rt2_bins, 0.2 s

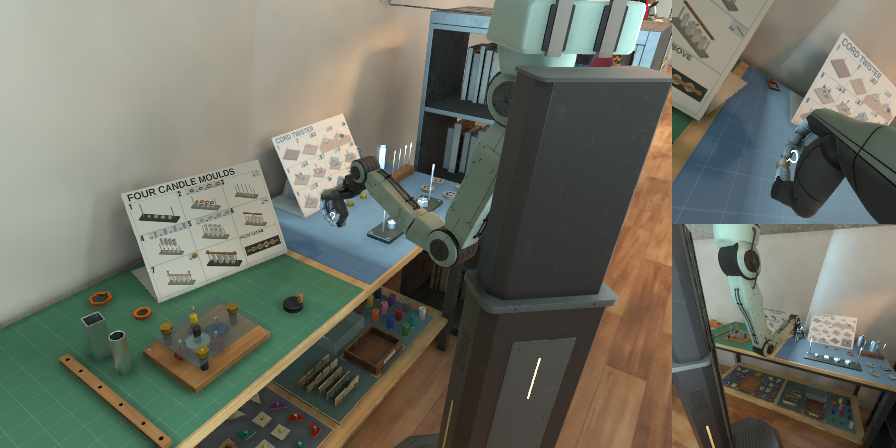R 559 304 62, 1 0 -100, 89 46 1, 4, tips 22 39 128, 25 69 131, 8 54 76, -14 52 68. Base. Camera -835 509 821, 87 -13 -47, -14 -99 3

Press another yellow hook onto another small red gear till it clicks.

0 96 149 130 127 128 127 255 128 128 128 128 128 128 128 128 128 128 128 128 128 128 128
